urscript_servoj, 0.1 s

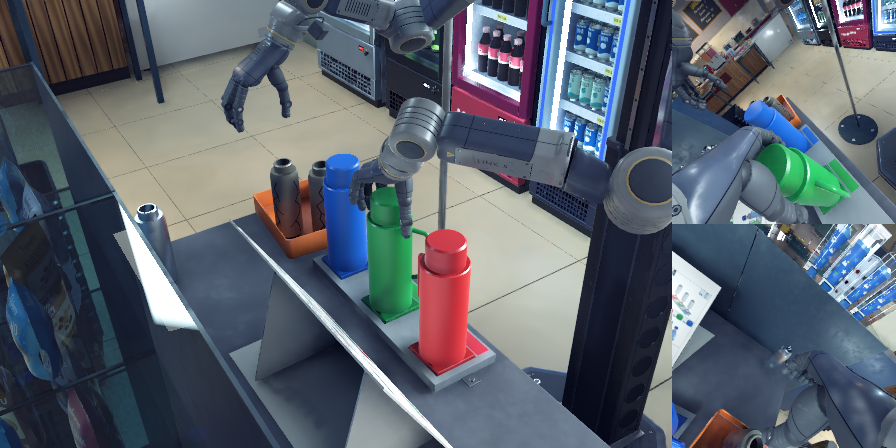R joints 58 53 -60 90 42 -77 11, 567 -324 303, 0 0 -100, 100 2 0, 79, tips 15 0 124, 21 94 125, 4 93 125, -12 94 122, -28 94 107. L joints 19 52 -72 76 75 -70 -48, 464 -38 210, 0 1 -100, 5 100 1, 86, tips 16 3 124, 21 -97 125, 4 -98 125, -13 -97 122, -28 -98 106. Torso joints 797. Base. Camera 955 801 844, -35 -75 -55, -89 46 -6
servoj([1.0058, 0.9259, -1.0413, 1.5688, 0.7287, -1.3467, 0.1882]) # right
rq_move(46) # right
set_thumb([0.015, 0.000, 0.124]) # right
set_index([0.021, 0.094, 0.125]) # right
set_middle([0.004, 0.093, 0.125]) # right
set_ring([-0.012, 0.094, 0.122]) # right
set_little([-0.028, 0.094, 0.107]) # right
servoj([0.3366, 0.9122, -1.2484, 1.3235, 1.3155, -1.2132, -0.8391]) # left
rq_move(27) # left
set_thumb([0.016, 0.003, 0.124]) # left
set_index([0.021, -0.097, 0.125]) # left
set_middle([0.004, -0.098, 0.125]) # left
set_ring([-0.013, -0.097, 0.122]) # left
set_little([-0.028, -0.098, 0.106]) # left
set_torso([0.797])
set_base([0.000, 0.000, 0.0000])

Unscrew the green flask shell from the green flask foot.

servoj([1.0066, 0.9255, -1.0412, 1.5693, 0.7293, -1.3470, 0.1877]) # right
rq_move(45) # right
set_index([0.022, 0.094, 0.125]) # right
set_little([-0.028, 0.095, 0.108]) # right
servoj([0.1763, 1.0164, -1.1948, 1.0631, 1.5344, -1.4213, -1.3407]) # left
set_thumb([0.015, 0.004, 0.124]) # left
set_index([0.021, -0.098, 0.125]) # left
set_middle([0.004, -0.097, 0.125]) # left
set_little([-0.028, -0.097, 0.106]) # left
set_base([0.000, 0.000, 0.0001])
